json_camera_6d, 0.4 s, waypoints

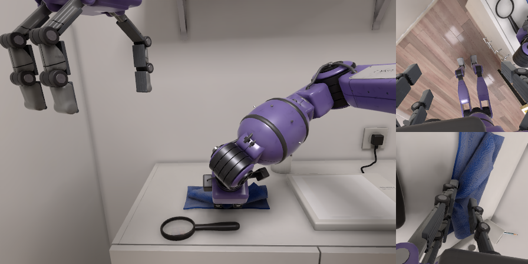R 82 182 720, 7 48 88, 0 -88 48, 26. L -115 -40 320, 5 96 28, 51 -27 82, 128. Camera 423, -5 -96 -28
{"right": {"position": [0.082, 0.182, 0.720], "rotation": [-0.998, 0.028, 0.061, 0.004, -0.879, 0.477], "gripper": 0.026}, "left": {"position": [-0.115, -0.040, 0.320], "rotation": [-0.862, -0.106, 0.496, 0.505, -0.268, 0.820], "gripper": 0.128}}

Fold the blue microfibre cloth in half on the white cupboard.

{"right": {"position": [0.080, 0.171, 0.688], "rotation": [-0.998, 0.032, 0.061, 0.005, -0.852, 0.523], "gripper": 0.028}, "left": {"position": [-0.115, -0.040, 0.320], "rotation": [-0.861, -0.106, 0.497, 0.506, -0.269, 0.820], "gripper": 0.128}}
